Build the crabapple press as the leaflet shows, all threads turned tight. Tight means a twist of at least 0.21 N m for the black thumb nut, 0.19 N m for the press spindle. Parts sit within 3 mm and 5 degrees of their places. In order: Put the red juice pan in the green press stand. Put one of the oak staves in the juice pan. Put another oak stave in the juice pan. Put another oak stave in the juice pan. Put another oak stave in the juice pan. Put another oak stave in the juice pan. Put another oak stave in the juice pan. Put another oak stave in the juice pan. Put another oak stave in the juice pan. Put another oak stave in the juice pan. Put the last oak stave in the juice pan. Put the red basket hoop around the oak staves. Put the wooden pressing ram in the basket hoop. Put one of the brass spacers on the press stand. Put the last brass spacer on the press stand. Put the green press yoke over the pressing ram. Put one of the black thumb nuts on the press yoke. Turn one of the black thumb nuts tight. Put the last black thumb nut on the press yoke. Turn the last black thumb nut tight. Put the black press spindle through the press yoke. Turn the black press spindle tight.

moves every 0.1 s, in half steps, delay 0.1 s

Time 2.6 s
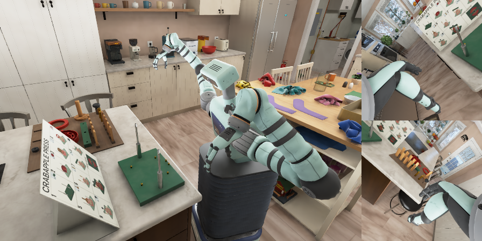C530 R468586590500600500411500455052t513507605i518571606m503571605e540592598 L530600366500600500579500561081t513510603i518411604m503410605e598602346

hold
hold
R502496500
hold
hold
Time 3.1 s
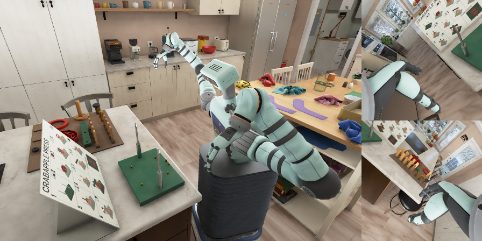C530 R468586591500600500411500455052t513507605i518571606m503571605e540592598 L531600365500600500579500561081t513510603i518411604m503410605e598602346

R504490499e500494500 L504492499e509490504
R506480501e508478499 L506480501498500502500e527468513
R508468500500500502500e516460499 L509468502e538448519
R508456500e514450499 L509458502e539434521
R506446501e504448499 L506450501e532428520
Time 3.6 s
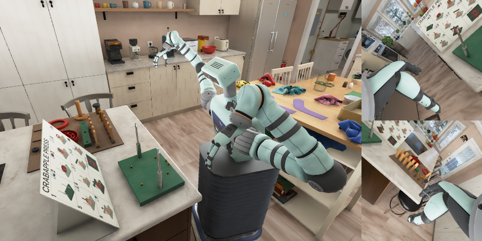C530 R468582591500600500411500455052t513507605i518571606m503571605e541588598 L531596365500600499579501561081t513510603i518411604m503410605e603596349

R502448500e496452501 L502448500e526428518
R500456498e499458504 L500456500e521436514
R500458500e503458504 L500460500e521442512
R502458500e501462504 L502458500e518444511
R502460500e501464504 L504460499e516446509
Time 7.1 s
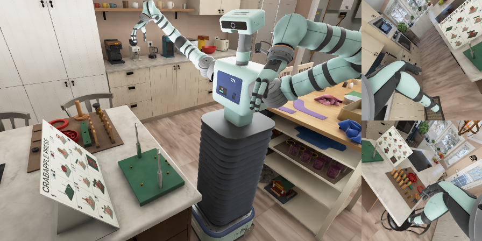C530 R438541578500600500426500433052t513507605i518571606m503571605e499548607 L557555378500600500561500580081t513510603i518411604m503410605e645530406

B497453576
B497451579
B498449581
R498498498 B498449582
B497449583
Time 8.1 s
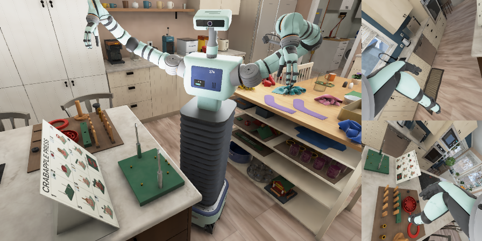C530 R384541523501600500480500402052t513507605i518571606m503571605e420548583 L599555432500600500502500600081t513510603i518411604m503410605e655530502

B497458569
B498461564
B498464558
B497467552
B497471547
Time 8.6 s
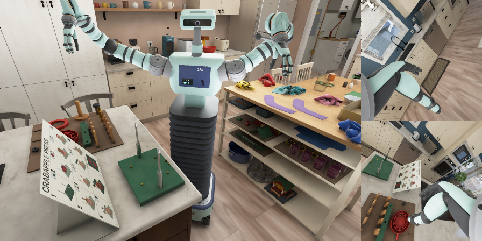C530 R374541492501600500506500400052t513507605i518571606m503571605e394548560 L605555459500600500476500597081t513510603i518411604m503410605e641530541

B498476540
B498480533
B499485525
B499490517
B499494509
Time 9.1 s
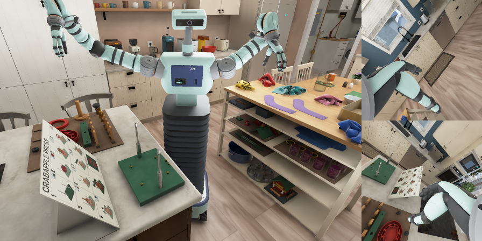C530 R372541474501600500520500402052t513507605i518571606m503571605e382548544 L605555475500600500463500593081t513510603i518411604m503410605e630530561

L506500501
hold
hold
hold
hold
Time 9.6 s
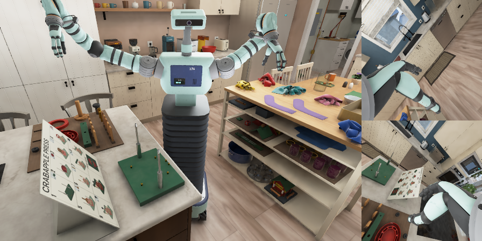C530 R372541472501600500522500402052t513507605i518571606m503571605e380548542 L606555476500600500461500592081t513510603i518411604m503410605e628530563

hold
R491512496
R482528489
R468548484
R459564475
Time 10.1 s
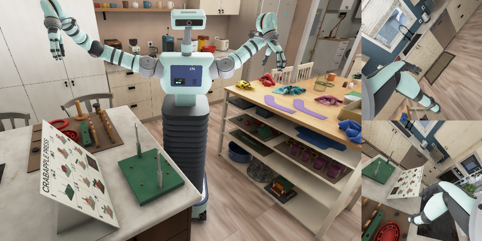C530 R370545471501600500522500402052t513507605i518571606m503571605e380548544 L606555476500600500461500592081t513510603i518411604m503410605e628530563

R450576471
R445582468
R445584468
R445584468
R449586469
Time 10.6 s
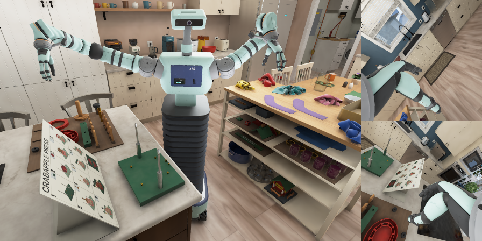C530 R356566462501600500522500402052t513507605i518571606m503571605e379553542 L606555476500600500461500592081t513510603i518411604m503410605e628530563

R456590472
R465594478
R475598484
R486602492
R496604499
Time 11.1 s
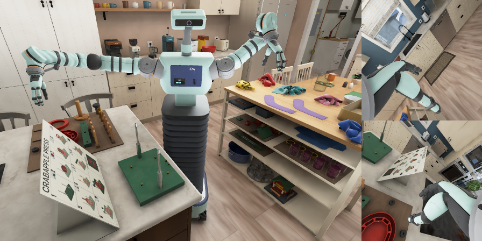C530 R345593455501600500522500402052t513507605i518571606m503571605e377566535 L606555476500600500461500592081t513510603i518411604m503410605e628530563

R500606500
R502606502
R502606502500502502500e500542508
R502604502e500544500
R502596502e503546493
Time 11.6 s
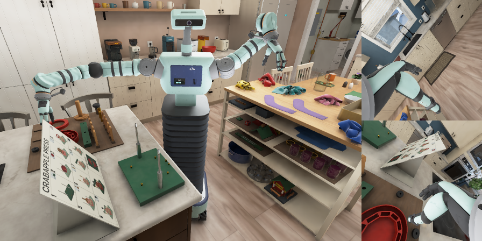C530 R344623455500600500521500402052t513507605i518571606m503571605e376578537 L606555476500600500461500592081t513510603i518411604m503410605e628530563

R502582502
R502560502498500500500
R502540502
R500518502
hold
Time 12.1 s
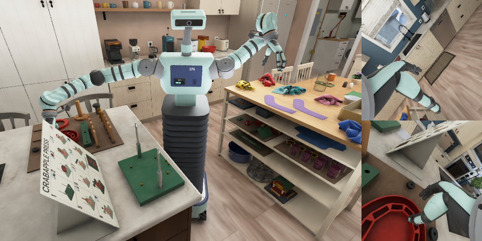C530 R344644455500600500521500402052t513507605i518571606m503571605e378588535 L606555476500600500461500592081t513510603i518411604m503410605e628530563

hold
R502494502
R502498502
R502512502
R500528502
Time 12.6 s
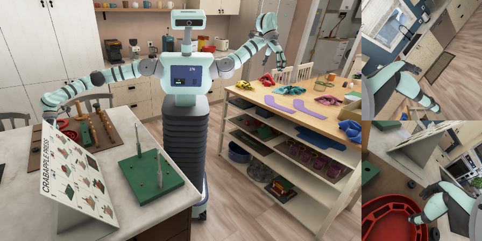C530 R344646455500600500521500402052t513507605i518571606m503571605e378589535 L606555476500600500461500592081t513510603i518411604m503410605e628530563

R500534502500500502500
R502530502
R502518502
hold
hold
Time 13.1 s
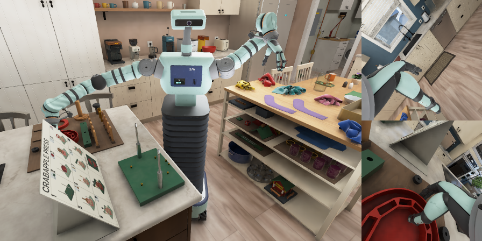C530 R344654455500600500521500402052t513507605i518571606m503571605e379594534 L606555476500600500461500592081t513510603i518411604m503410605e628530563

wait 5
Rt500505500i500496500m500495500
hold
Ri500496500m500495500
Rt500504500i500495500m500495500
Rt500504500i500495500m500495500
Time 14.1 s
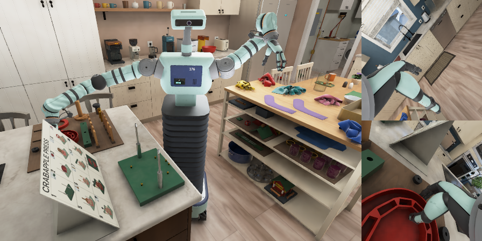C530 R344654455499600500521500402044t513511605i518568606m504567605e379594533 L606555476500600500461500592081t513510603i518411604m503410605e628530563

Rt500504500i500495500m500495500
Rt500504500i500494500m500495500
Rt500504500i500494500m500495500
Rt500499500i500494500m500495500
R502496500t500509498i500494498m500497499
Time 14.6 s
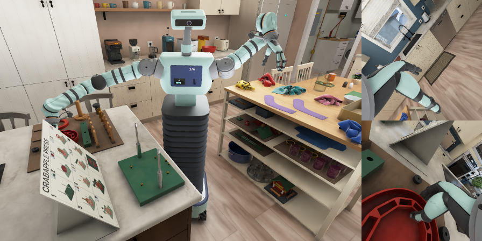C530 R344654455499600500521500402033t513515605i518561606m504560606e379594533 L606555476500600500461500592081t513510603i518411604m503410605e628530563

Rt502528491i499483494m500492496
Rt505544480i499474488m500487494
R500486502t506546477i499471487m500485494
R502470502t506546476i499469486m501484493
R506448501500502500500
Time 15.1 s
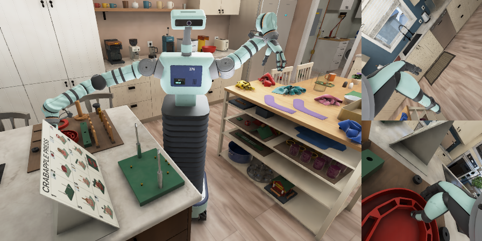C530 R344653455500600500521500402029t513517604i518558605m503558605e379594533 L606555476500600500461500592081t513510603i518411604m503410605e628530563

R513426502m501484494
R525410501502502500500
R541404500502504500500
R557402498502504500500
R571412497
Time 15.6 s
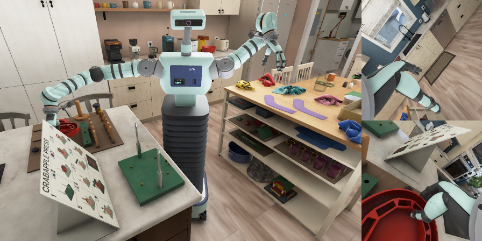C530 R348635454500600500519500402029t513516605i518557605m503557604e376581540 L605555476500600500461500592081t513510603i518411604m503410605e628530563

R581424497504502499500
R587434496504504499500
R593442495
R597446496502502500500
R597450496502504500500
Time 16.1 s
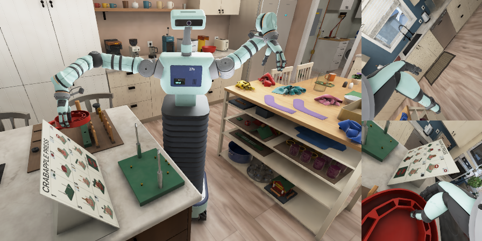C530 R370617452500600501516501401029t513516605i518557605m503557604e377562545 L605555476500600500461500592081t513510603i518411604m503410605e628530563

R599456496
R601462495504502499500
R601464495504504499500
R602468493
R602472493502502500500
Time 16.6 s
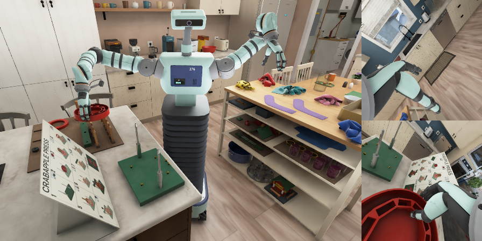C530 R397607450499600502513502401029t513516605i518557605m503557604e378558544 L606555476500600500461500592081t513510603i518411604m503410605e628530563

R603474495502502500500
R605476495
R605480495504502499500
R605482495504504499500
R599482496
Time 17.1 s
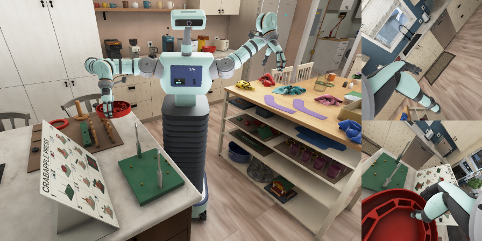C530 R422602448499600502511502401029t513516605i518557605m503557604e378569528 L606555476500600500461500592081t513510603i518411604m503410605e628530563

R589484496
R571486499504502497500
R551490501
R531492500
R513494502
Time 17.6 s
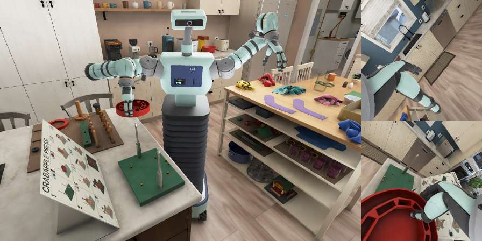C530 R446600446500600504508504400029t514516605i518557605m503557604e386572511 L606555476500600500461500592081t513510603i518411604m503410605e628530563

hold
hold
hold
R500494502502500502500
hold
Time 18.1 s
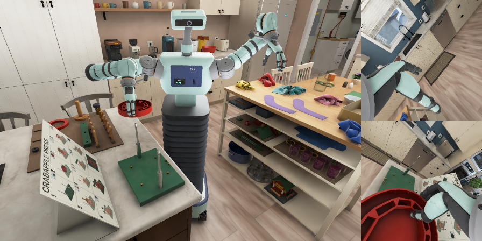C530 R448600446500600504508504400029t514516605i518557605m503557604e386573509 L606555476500600500461500592081t513510603i518411604m503410605e628530563

B501502496
B502505489
B503509481
B505513473
B507516466
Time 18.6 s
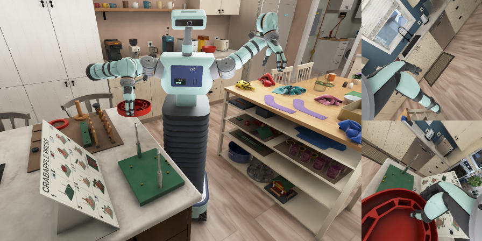C530 R447600447500600504506504400029t514516605i518557605m503557604e387573512 L605555473500600500463500593081t513510603i518411604m503410605e630530559

B508519459
Rt504547475i499471487m501486495 B510522451
B511525445
B512528440
B513530435
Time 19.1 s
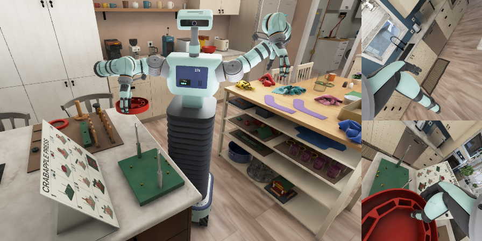C530 R440600454500600504489504401029t513516605i517558605m503557605e392573528 L600555452500600500480500598081t513510603i518411604m503410605e639530533

B515532430
B516534426
B516535423
B517536420
B518537419
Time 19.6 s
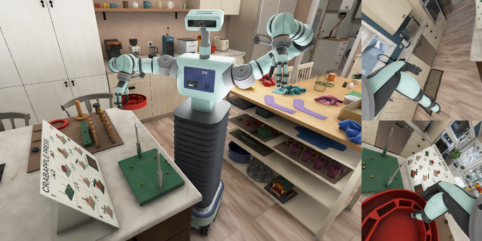C530 R432600467501600503462504407029t512516605i516558605m503558605e406573551 L586555422500600500507500600081t513510603i518411604m503410605e645530489

B518537418
B517537418
B517537418
B517537420
B517536422
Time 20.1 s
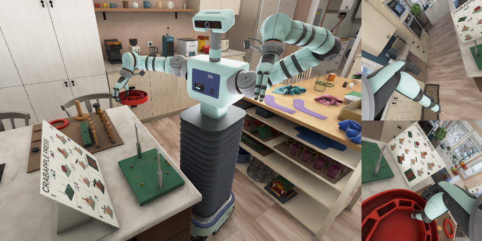C530 R427600484502600503436504424029t512516605i516558605m503558605e428573572 L560555393500600500538500593081t513510603i518411604m503410605e637530439

B516534425
B515532429
B514531433
B513528438
B511525444
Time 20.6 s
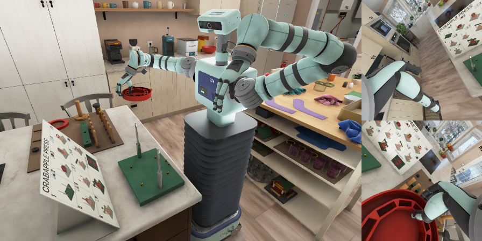C530 R427600498503600502418504443029t512516605i516558605m503558605e453573584 L533555376500600501560500580081t513510603i518411604m503410605e617530398

B510523450
B508520457
B507517464
B506514471
B504510478
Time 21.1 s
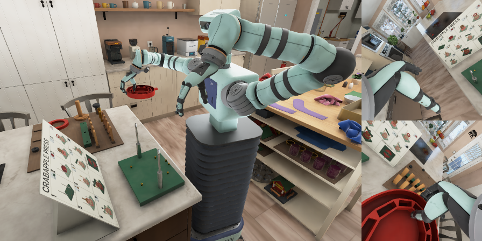C530 R430600509503600502408504461029t512516605i516558605m503558605e471572588 L508555369500600501575500566081t513510603i518411604m503410605e598530376

B502506486
hold
hold
hold
hold
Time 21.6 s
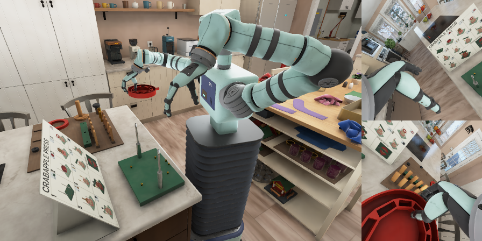C530 R431600512504600502406504465029t512516605i516558605m503558605e475572589 L502555368500600501578500562081t513510603i518411604m503410605e593530371

hold
hold
hold
hold
hold
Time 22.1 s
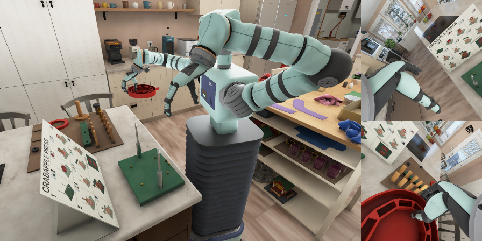C530 R431600512504600502406504465029t512516605i516558605m503558605e475573589 L502555368500600500578500562081t513510603i518411604m503410605e592530371

R507490484
R509488464
R513486441
R518482421502502498500
R521478408
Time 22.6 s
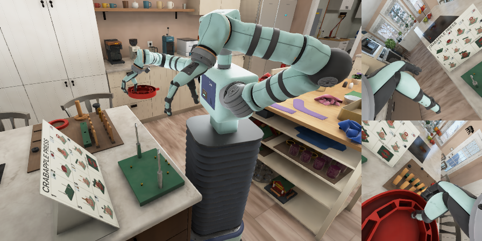C530 R433598505504600501406504465029t511516605i516558605m503558605e470572583 L503555369500600500578500563081t513510603i518411604m503410605e592530371

R524476402
R526474399500502498500e456482407
R526476399e463482401
R524476400500502498500
R524476400
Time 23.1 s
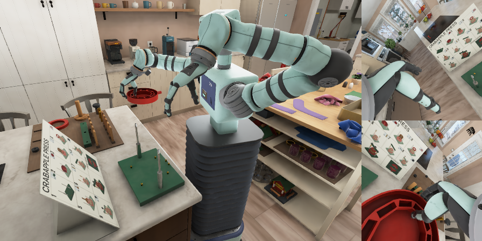C530 R438594478504600502406505467029t511516605i516558605m503558605e458566558 L503555368500600500578500563081t513510603i518411604m503410605e593530371

R524476402500502498500
R524476402
R522476402499502496500t508547474e505484395
R522476400e513484394
R522476402500502498500e521482396
